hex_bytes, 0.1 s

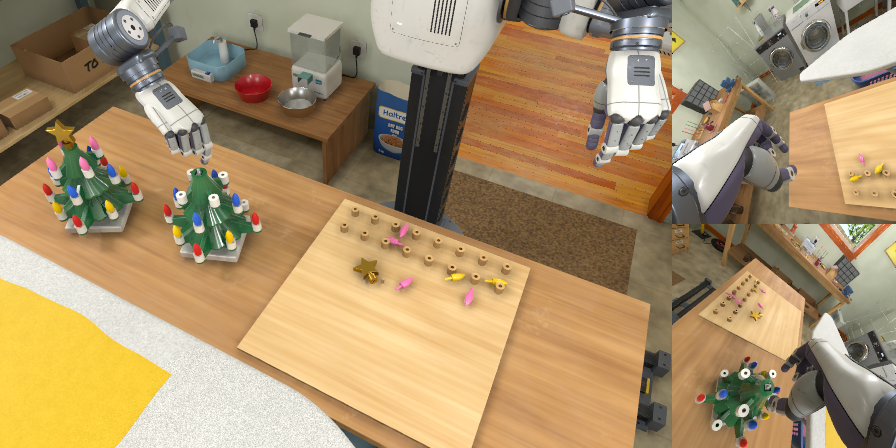R -264 592 710, -1 100 -1, 80 0 -60, 25, tips 15 19 125, 15 75 126, 6 44 74, -10 41 65, -21 39 59. L 377 460 556, 0 100 0, 8 0 100, 11, tips 15 -29 124, 15 -66 125, 6 -44 74, -10 -40 66, -21 -39 60. Base. Camera 843, 0 74 67, 100 0 0

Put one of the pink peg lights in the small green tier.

80882678C7F87F580FCE680181F8008017E1800800800800800800800800800800800800800800800800E19800800800800800800800800800800800800800800800800800800
